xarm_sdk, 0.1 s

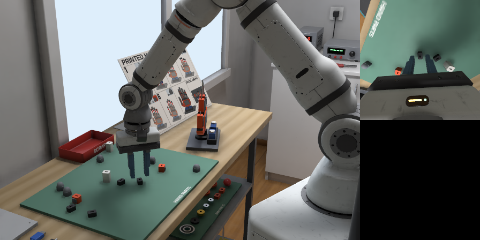R 519 233 43, -1 0 -100, 37 93 0, 29. Base. Camera -359 812 600, 72 -59 -36, -64 -77 0
arm.set_servo_cartesian([518.8, 233.4, 43.4, -179.8, -0.4, 158.4])
arm.set_gripper_position(221)
base.move(0.0, 0.0, 0.0)

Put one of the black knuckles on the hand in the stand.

arm.set_servo_cartesian([518.9, 233.4, 28.2, -179.9, -0.3, 158.4])
base.move(0.1, 0.0, 0.0)
